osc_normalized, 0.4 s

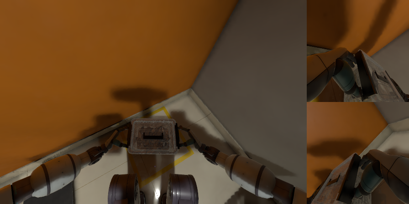R 455 -162 160, 2 98 -21, 100 -3 -7, 91, tips 16 1 153, 27 115 154, 6 109 155. L 451 162 160, 1 -98 -22, -100 -3 8, 93, tips 11 -1 152, 28 -117 154, 6 -110 154. Base. Head 0 62. Camera 331 0 926, 47 0 -88, 0 -100 0

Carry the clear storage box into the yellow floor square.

[-0.043, -0.012, -0.132, 0.000, 0.000, 0.000, -0.27, 0.000, 0.000, 0.000, 0.000, 0.000, 0.000, 0.000, 0.000, 0.000, -0.044, -0.012, -0.134, 0.000, 0.000, 0.000, -0.30, 0.000, 0.000, 0.000, 0.000, 0.000, 0.000, 0.000, 0.000, 0.000, 0.000, 0.000, 0.000, 0.000, 0.000]
